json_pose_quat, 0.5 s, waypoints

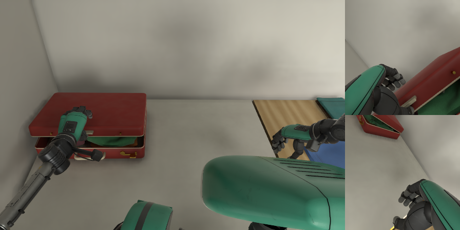R 524 -125 137, 1 0 -100, 66 75 1, 30, tips 15 24 124, 21 69 125, 4 70 125, -13 70 122, -28 72 109. L 469 522 154, 66 16 -74, -73 -10 -67, 51, tips 15 -14 125, 21 -79 126, 4 -79 125, -13 -79 122, -28 -82 109. Base. Camera -112 118 769, 75 15 -65, 22 -97 4
{"right": {"position": [0.524, -0.125, 0.137], "rotation": [0.005, 0.350, 0.937, 0.003], "gripper": 0.030, "thumb": [0.015, 0.024, 0.124], "index": [0.021, 0.069, 0.125], "middle": [0.004, 0.070, 0.125], "ring": [-0.013, 0.070, 0.122], "little": [-0.028, 0.072, 0.109]}, "left": {"position": [0.469, 0.522, 0.154], "rotation": [0.295, -0.710, 0.604, -0.213], "gripper": 0.051, "thumb": [0.015, -0.014, 0.125], "index": [0.021, -0.079, 0.126], "middle": [0.004, -0.079, 0.125], "ring": [-0.013, -0.079, 0.122], "little": [-0.028, -0.082, 0.109]}, "base": [0.000, 0.000, 0.000]}

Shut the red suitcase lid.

{"right": {"index": [0.021, 0.070, 0.125], "ring": [-0.013, 0.069, 0.122], "little": [-0.027, 0.072, 0.109]}, "left": {"position": [0.463, 0.521, 0.117], "rotation": [0.293, -0.706, 0.608, -0.214], "gripper": 0.048, "thumb": [0.015, -0.016, 0.124], "ring": [-0.013, -0.080, 0.122], "little": [-0.028, -0.081, 0.109]}}
